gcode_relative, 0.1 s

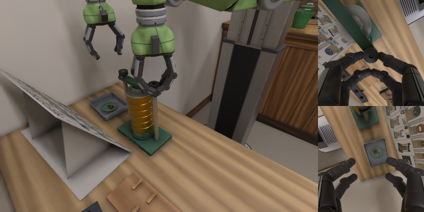R 581 -210 261, 0 0 -100, 97 -24 0, 60, tips 18 -38 147, 18 38 147, -18 38 147, -18 -38 147. L 595 63 240, 0 0 -100, -85 53 0, 24, tips 18 19 147, 18 -20 146, -18 -6 142, -18 6 142. Camera 830 355 464, -51 -61 -60, -75 66 -3

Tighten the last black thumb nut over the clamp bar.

T1 G91 G1 X0.0 Y0.1 Z0.0 A0.0 B0.0 C0.0 S60.7
T2 G91 G1 X2.0 Y-3.0 Z0.0 A0.1 B0.0 C-12.5 S9.0
